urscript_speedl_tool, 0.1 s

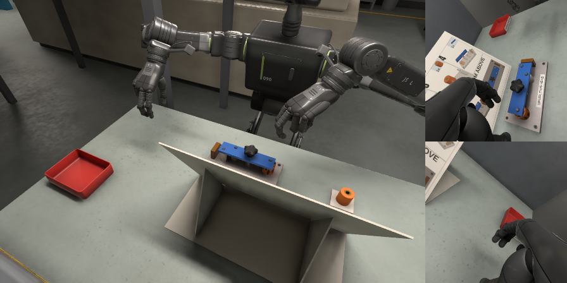R -176 434 628, 0 100 0, -44 0 -90, 61, tips 15 9 124, 24 85 126, 6 85 125, -10 40 66, -21 39 60. L 217 401 480, 0 100 0, 96 0 28, 50, tips 15 -15 124, 24 -81 125, 6 -80 125, -10 -40 66, -21 -39 59. Base. Camera 1426, 1 68 73, 100 -1 0

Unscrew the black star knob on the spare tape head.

speedl(in_tool([0.000, 0.000, 0.000, 0.00, 0.00, 0.00]), a=5) # right
rq_move(90) # right
set_thumb([0.000, 0.000, 0.000]) # right
set_index([0.000, 0.000, 0.000]) # right
set_middle([0.000, 0.000, 0.000]) # right
set_ring([0.000, 0.000, 0.000]) # right
set_little([0.000, 0.000, 0.000]) # right
speedl(in_tool([0.021, -0.074, 0.027, -0.03, -0.02, 0.73]), a=5) # left
rq_move(113) # left
set_thumb([0.000, 0.000, 0.000]) # left
set_index([0.000, 0.000, 0.000]) # left
set_middle([0.000, 0.000, 0.000]) # left
set_ring([0.000, 0.000, 0.000]) # left
set_little([0.000, 0.000, 0.000]) # left
set_base([0.000, 0.000, 0.00])
